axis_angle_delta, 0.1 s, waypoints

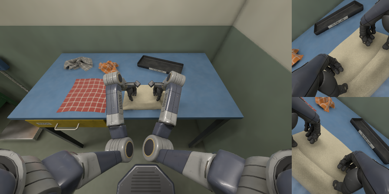R 548 -68 901, -17 12 -98, 96 23 -13, 34, tips 15 23 124, 21 71 125, 4 72 125, -13 72 122, -28 74 109. L 548 83 901, -17 -12 -98, -96 24 14, 34, tips 15 -23 124, 21 -71 125, 4 -71 125, -12 -72 121, -28 -74 110. Base. Head 0 52. Camera 109 0 1464, 61 0 -79, 0 -100 0

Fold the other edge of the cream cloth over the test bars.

right position: 1.7 -0.1 0.6; rotation: -0.05 -0.99 -0.12 1.1; gripper: 3.9; thumb: 0.0 -0.3 0.0; index: 0.0 0.3 0.0; middle: 0.0 0.2 0.0; ring: 0.0 0.3 0.0; little: 0.0 0.4 0.0
left position: 1.7 0.2 0.6; rotation: 0.25 -0.90 0.36 3.9; gripper: 4.0; thumb: 0.0 0.3 0.0; index: 0.0 -0.4 0.0; middle: 0.0 -0.2 0.0; ring: 0.0 -0.2 0.0; little: 0.0 -0.4 0.0
base: 0.0 0.0 0.1
head: -0.5 0.1
